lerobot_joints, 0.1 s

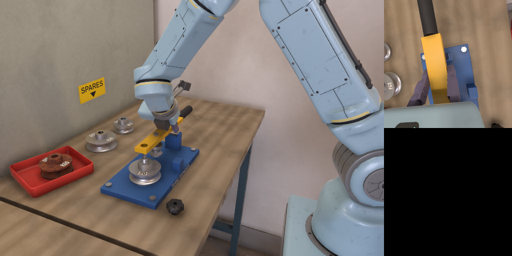R joints -9 31 -16 114 -55 50 -72, 515 -132 100, -2 -58 -82, -100 3 0, 32. Torso joints 505. Base. Camera 227 547 446, 30 -86 -42, -94 -34 4
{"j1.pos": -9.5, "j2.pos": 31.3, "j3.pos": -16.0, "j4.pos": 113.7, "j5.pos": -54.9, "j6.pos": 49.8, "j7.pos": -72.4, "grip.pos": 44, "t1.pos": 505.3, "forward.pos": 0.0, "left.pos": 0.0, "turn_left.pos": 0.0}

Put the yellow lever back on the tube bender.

{"j1.pos": -9.9, "j2.pos": 32.1, "j3.pos": -16.4, "j4.pos": 114.3, "j5.pos": -55.5, "j6.pos": 48.4, "j7.pos": -70.3, "grip.pos": 0, "t1.pos": 505.4, "forward.pos": 0.0, "left.pos": -0.1, "turn_left.pos": 0.0}
